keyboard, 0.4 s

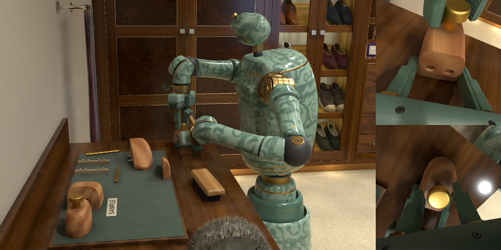R -20 417 1514, 1 100 -1, 57 0 82, 40. L -5 481 1477, -31 49 81, 93 -1 37, 55. Base. Camera 499, 0 27 96, 100 -1 0

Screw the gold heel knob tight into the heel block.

R> w1 q45 L> x10
